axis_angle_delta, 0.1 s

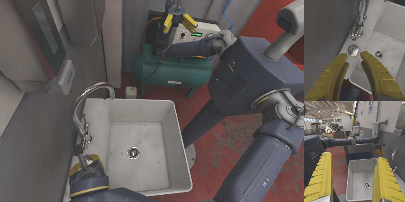R 334 -231 1330, 13 99 -7, 97 -14 -18, 110. L 768 230 1006, 22 -48 -85, -90 -43 1, 36. Camera 645 366 1623, -26 -55 -80, -97 19 18

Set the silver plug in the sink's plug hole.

right position: 0.0 0.0 0.0
left position: 1.3 -1.5 -4.4; rotation: 0.16 -0.78 0.60 0.5; gripper: 3.4
